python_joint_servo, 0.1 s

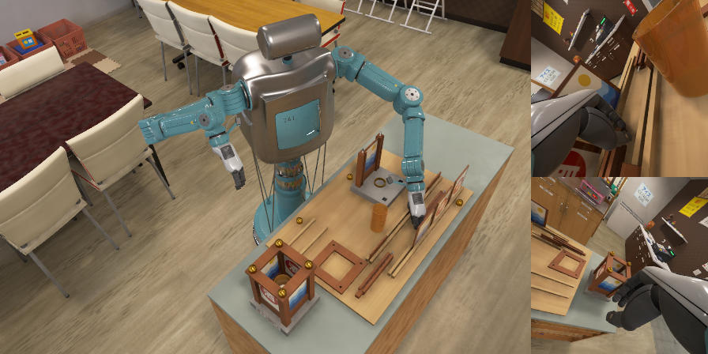R joints 111 87 -74 129 85 -85 42, 400 -360 1156, 0 0 -100, 100 0 0, 19, tips 15 30 125, 21 64 126, 4 64 125. L joints 74 36 -91 70 50 -32 30, 641 216 831, 13 5 -99, -92 39 -10, 2, tips 15 -34 125, 16 -60 126, 6 -44 74. Torso joints 320. Base. Camera 1279 -565 2101, -65 22 -73, 42 90 -10
right.servo_j([1.931, 1.526, -1.296, 2.258, 1.478, -1.479, 0.734])
right.gripper.move(0.019)
right.move_thumb(0.015, 0.030, 0.125)
right.move_index(0.021, 0.064, 0.126)
right.move_middle(0.004, 0.064, 0.125)
left.servo_j([1.284, 0.623, -1.591, 1.220, 0.879, -0.554, 0.525])
left.gripper.move(0.002)
left.move_thumb(0.015, -0.034, 0.125)
left.move_index(0.016, -0.060, 0.126)
left.move_middle(0.006, -0.044, 0.074)
torso.move(0.320)
base.move(0.000, 0.000, 0.000)

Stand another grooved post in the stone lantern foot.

right.gripper.move(0.020)
right.move_index(0.020, 0.064, 0.126)
left.servo_j([1.278, 0.676, -1.589, 1.257, 0.893, -0.542, 0.504])
left.move_middle(0.006, -0.043, 0.075)
